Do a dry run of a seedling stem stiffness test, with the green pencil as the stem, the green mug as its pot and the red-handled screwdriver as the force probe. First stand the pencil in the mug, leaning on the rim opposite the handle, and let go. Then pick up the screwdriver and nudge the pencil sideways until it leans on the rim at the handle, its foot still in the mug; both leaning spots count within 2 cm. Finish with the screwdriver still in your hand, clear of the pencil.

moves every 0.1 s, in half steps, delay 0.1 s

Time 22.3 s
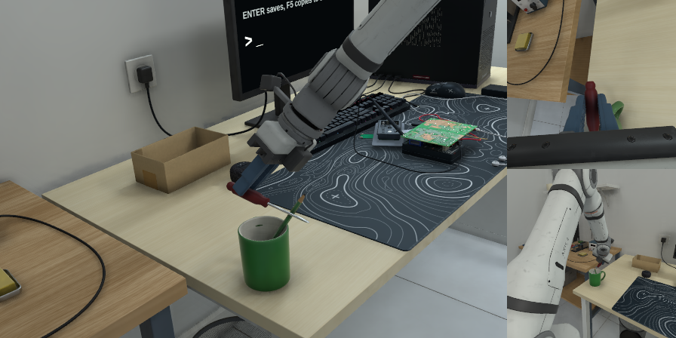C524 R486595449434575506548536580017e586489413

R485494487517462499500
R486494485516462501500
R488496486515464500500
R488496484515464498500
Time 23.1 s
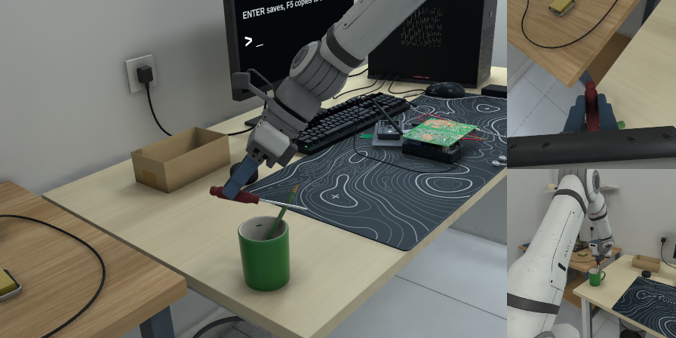C524 R481594444435576490503516599017e583492415

R494502479515464498500
R494502479515462498500
R496502480517462499500
R498504480515462498500
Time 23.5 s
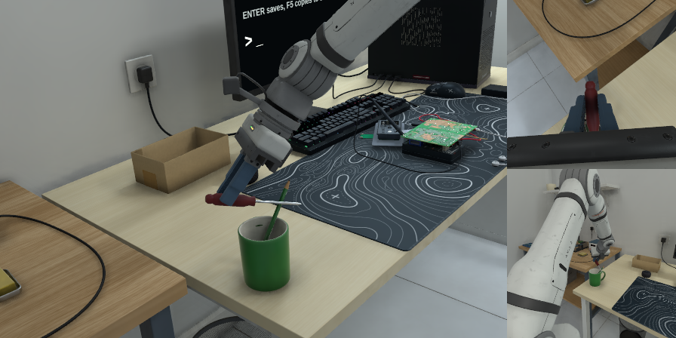C524 R479594440440578481474503597017e581494416

R500506479515464498500
R500508479515464498500
R502508480516464501500
R502508480516462501500
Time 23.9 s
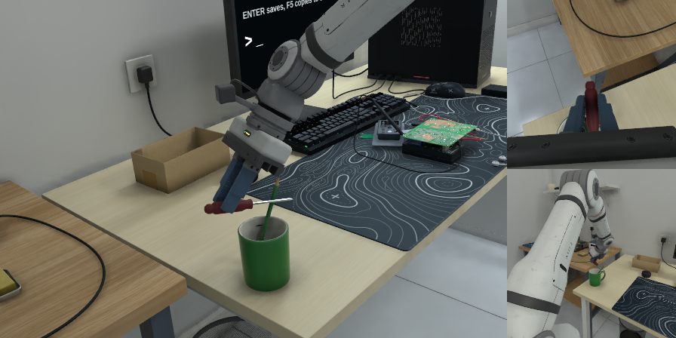C524 R479596436447581475450494586017e579496415

R504508478515462498500
R504508480515462498500
R506510481515464498500
R508510481517464499500
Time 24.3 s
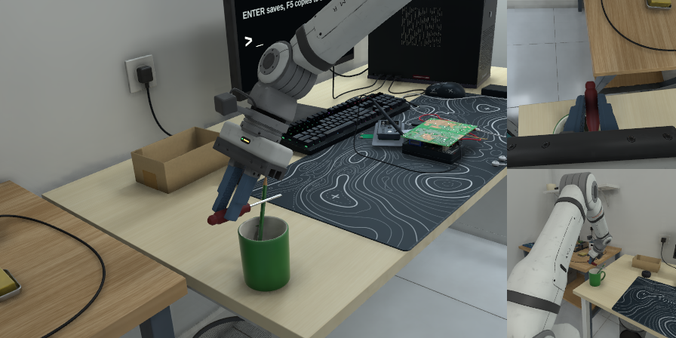C524 R480597432454584471429485569017e577497415

R509510484515466498500
R507506490511476499500
hold
hold
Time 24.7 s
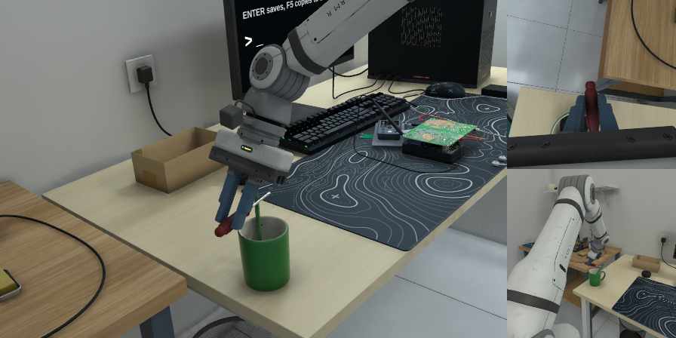C524 R481599429461587470416480550017e576498414

R513496485
R526492468
R526480447
R517474438
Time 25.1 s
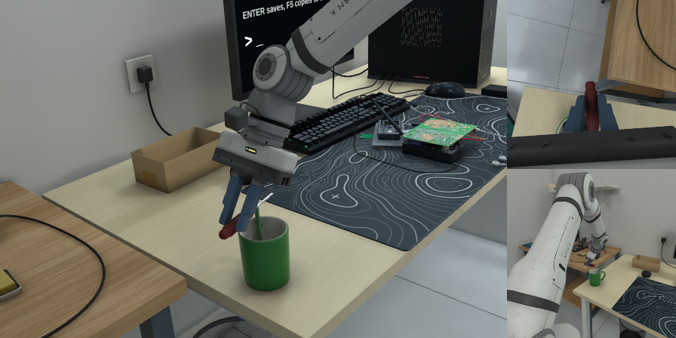C524 R484599426461587470415479549017e577496412

R506476445
R504482459
R502490480
hold
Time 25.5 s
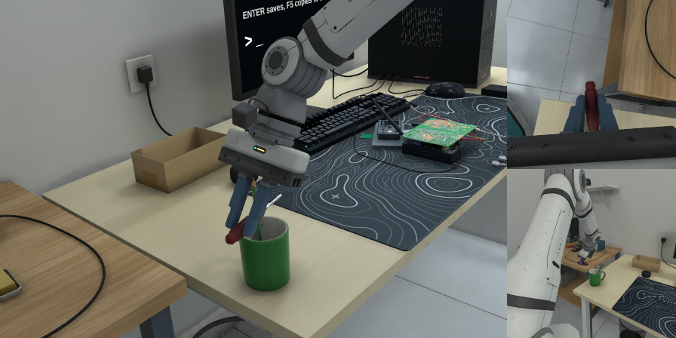C524 R486594415461587470416479549017e581490406

hold
hold
hold
hold
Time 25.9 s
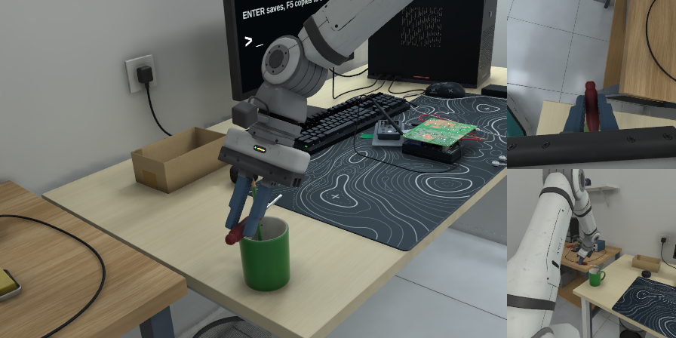C524 R486594414461587470415479549017e581490405

hold
hold
hold
hold
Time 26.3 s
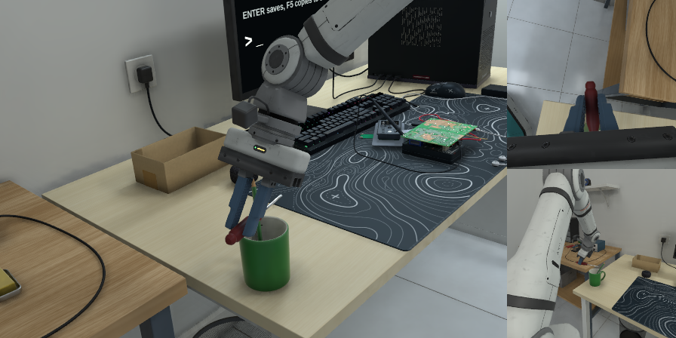C524 R486594414461587470415479549017e581490405

hold
hold
hold
hold
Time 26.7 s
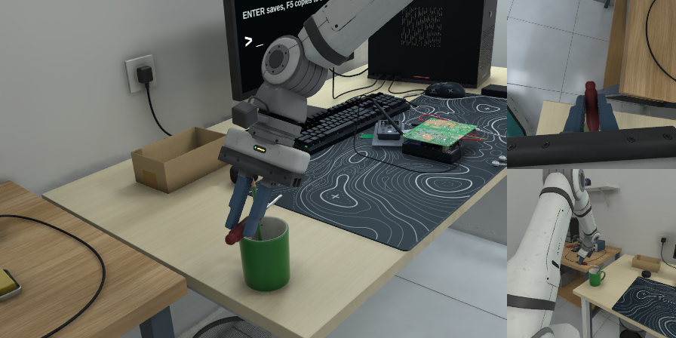C524 R486594414461587470415479549017e581490405

done
